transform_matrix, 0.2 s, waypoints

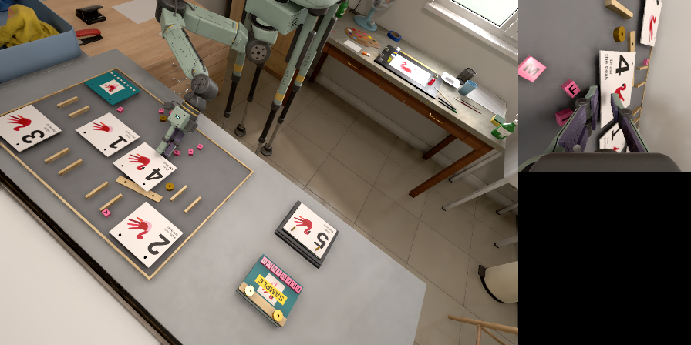R 817 62 824, 74 -1 -67, 67 0 74, 20. Base. Camera 1180 486 1554, -58 -14 -80, -56 79 26
matrix: 0.008 0.674 0.738 0.817 1.000 -0.003 -0.008 0.062 -0.003 0.738 -0.674 0.824; gripper: 0.020
base: 0.000 0.000 0.000

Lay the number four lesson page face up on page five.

matrix: 0.008 0.673 0.739 0.828 1.000 -0.004 -0.007 0.063 -0.002 0.739 -0.673 0.814
